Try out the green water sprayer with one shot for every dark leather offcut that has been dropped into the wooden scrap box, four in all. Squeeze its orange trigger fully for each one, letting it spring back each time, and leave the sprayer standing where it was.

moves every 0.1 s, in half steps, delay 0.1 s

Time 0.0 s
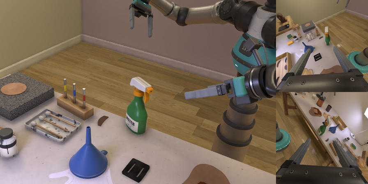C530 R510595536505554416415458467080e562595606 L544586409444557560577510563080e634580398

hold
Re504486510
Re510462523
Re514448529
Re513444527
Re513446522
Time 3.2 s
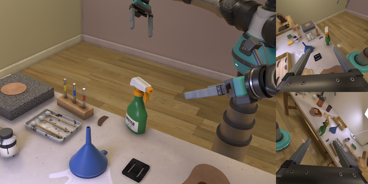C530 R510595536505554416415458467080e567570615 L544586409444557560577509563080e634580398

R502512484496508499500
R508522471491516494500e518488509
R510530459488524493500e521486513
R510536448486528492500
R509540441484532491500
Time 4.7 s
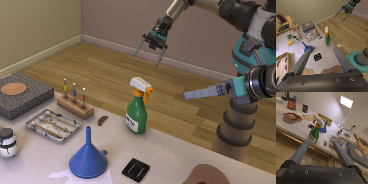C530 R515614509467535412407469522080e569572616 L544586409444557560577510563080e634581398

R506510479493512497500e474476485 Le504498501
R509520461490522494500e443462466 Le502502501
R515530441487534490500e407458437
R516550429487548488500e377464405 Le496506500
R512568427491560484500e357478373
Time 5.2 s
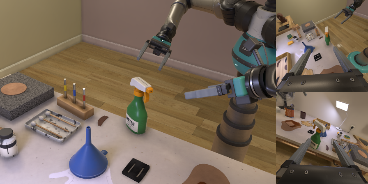C530 R519614500464524410408477530080e565575614 L545586409444557560577510563080e634580398

R506584436500570483500e353502350
R506594448507570483500e373536334
R512580453504562484500e407568340
R516544448491548485500
R513516447483540489500
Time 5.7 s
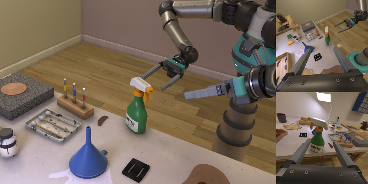C530 R523627483431523431428492569080e540582584 L544586409444557560577509563080e634581398

R507504451484532491500
R504500452488524493500
R500494457493514495500
R495490464
R493490474500502500500
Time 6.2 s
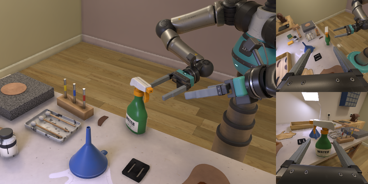C530 R524627470419521445445503583080e537597558 L544586409444557560577510563080e634581398

R497492486
hold
hold
hold
R484506491
R468512483
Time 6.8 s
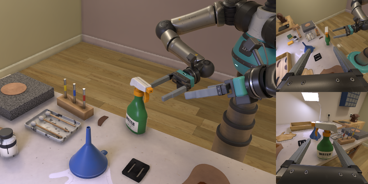C530 R524626468419521446445503584080e537597555 L544586409444557560577509563080e634581398

R458514476
R455514473e494490487
R457510474e495488485
R462508476
R470504479
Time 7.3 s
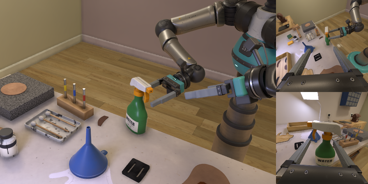C530 R513629462419521446445503584080e536595552 L544586409444557560577509563080e634581398

R478504485
R488500493
R496500499
hold
hold
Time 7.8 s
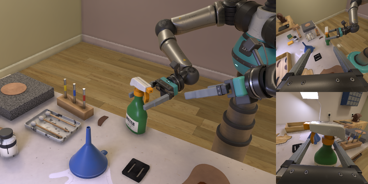C530 R508630458419521446445503584080e536594550 L544586409444557560577509563080e634581398

R499492502
R501482503
R500480500
R501486498
R500492500
hold
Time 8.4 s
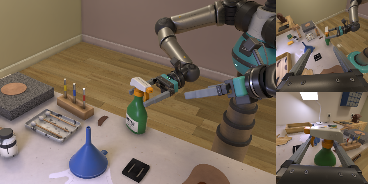C530 R508627458419521446445503584080e535593551 L544586409444557560577509563080e634581398

hold
R501500498500500500496
hold
hold
R500500500500500500469
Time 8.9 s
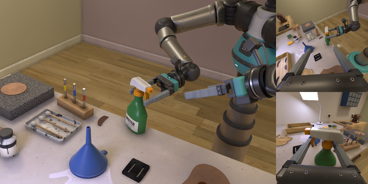C530 R508626458419521446445503584076e535593551 L544586409444557560577509563080e634581398

hold
hold
hold
hold
hold
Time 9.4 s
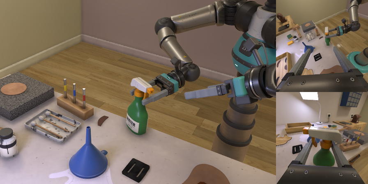C530 R508627458418521446445502584061e535593551 L544586409444557560577509563080e634581398

hold
hold
hold
R501496498
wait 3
R499496502497500501518
hold
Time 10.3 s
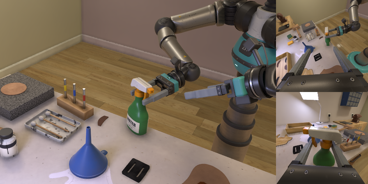C530 R508626458419521446445503584061e535593551 L544586409444557560577509563080e634581398

hold
hold
R502504501503500499466
hold
R501500498500500500500
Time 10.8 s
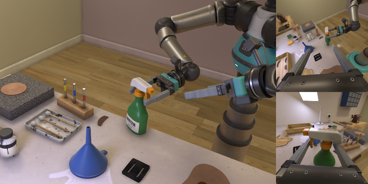C530 R508626458419521446445504584079e535593551 L544586409444557560577509563080e634581398

hold
hold
hold
hold
hold
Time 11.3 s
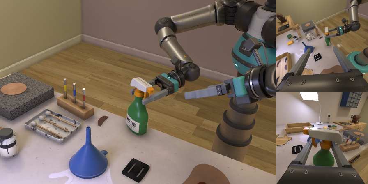C530 R508626458418521446445502584061e535592551 L544586409444557560577509563080e634581398

R501500498496500499518
hold
hold
hold
R499500502
hold
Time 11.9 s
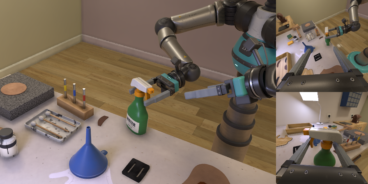C530 R508626458418520446445504584079e535593551 L544586409444557560577509563080e634581398

R499500502500500500466
hold
hold
hold
hold
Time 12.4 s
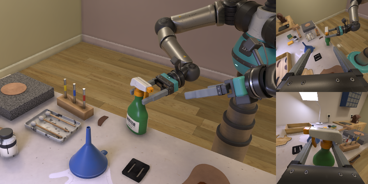C530 R508626459418520446445503584061e535593551 L544586409444557560577510563080e634581398

hold
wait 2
R503498499499500497518
hold
hold
R497502501498500499500
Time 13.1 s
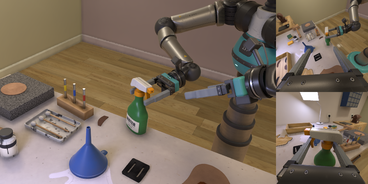C530 R509626458418521446445503584078e535592551 L544586409444557560577509563080e634581398

hold
hold
hold
R500500500500500500466
hold
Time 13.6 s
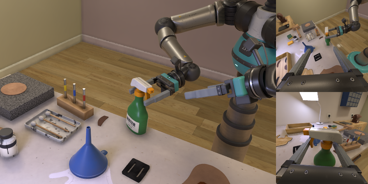C530 R508626458419521446445503584078e535593551 L544586409444557560577509563080e634581398

hold
hold
hold
hold
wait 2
R501498498496500499519
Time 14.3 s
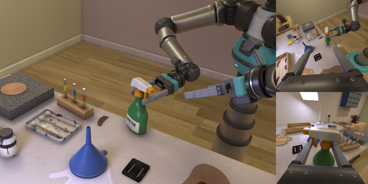C530 R508626458418521446445502584061e535593551 L544586409444557560577509563080e634581398

hold
R499500502
hold
hold
hold
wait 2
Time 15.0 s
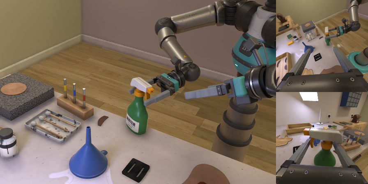C530 R508626458418520446445504584080e535593551 L544586409444557560577509563080e634581398

R499502502
hold
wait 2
R501500496
R504502495
R504510495
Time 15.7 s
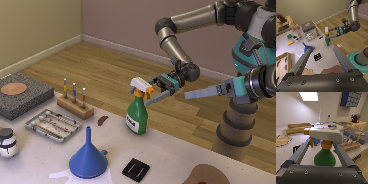C530 R508626458418520446445504584080e535593551 L544586409444557560577509563080e634581398

R501518498
R502520501
R505514504
R515506510
R530498521
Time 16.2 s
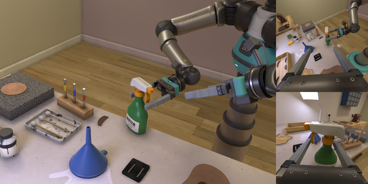C530 R510630458418520446445504584080e536595550 L544586409444557560577509563080e634581398

R547494532e501502513
R560490539
R563490541
R558492538
R542494530
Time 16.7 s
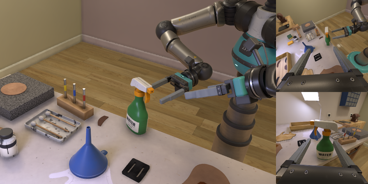C530 R524628467419520446445504583080e537597554 L544586409444557560577509563080e634581398

R529496518
R514498508
R506500502
hold
hold
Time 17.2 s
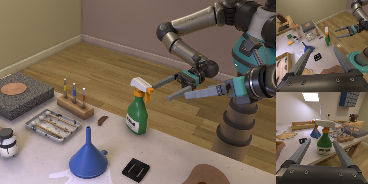C530 R529627471419520446445503584080e538599555 L544586409444557560577509563080e634581398

hold
hold
hold
hold
hold
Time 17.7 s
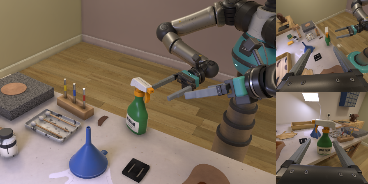C530 R529627471419520446445504584080e538599555 L544586409444557560577509563080e634581398

hold
hold
hold
hold
hold
